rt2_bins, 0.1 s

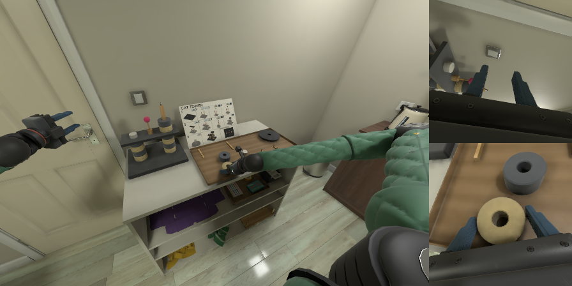R 668 -333 885, 70 26 -67, 35 -94 0, 86. L 839 296 1221, 90 -43 0, 0 0 100, 44. Base. Head -22 34. Camera 142 -34 1468, 76 -31 -57, -38 -93 0

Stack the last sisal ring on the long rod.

0 128 128 128 128 128 128 148 128 128 128 128 128 128 154 128 128 128 128 128
